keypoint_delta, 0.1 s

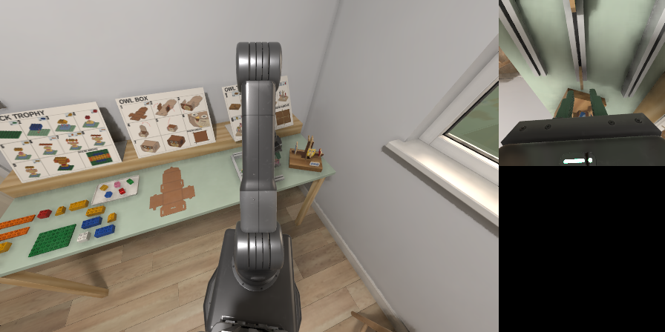R 152 625 666, 38 91 13, -33 0 94, 30. Base. Camera 711, 0 73 68, 100 0 0

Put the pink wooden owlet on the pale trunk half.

R500504500 B500500500
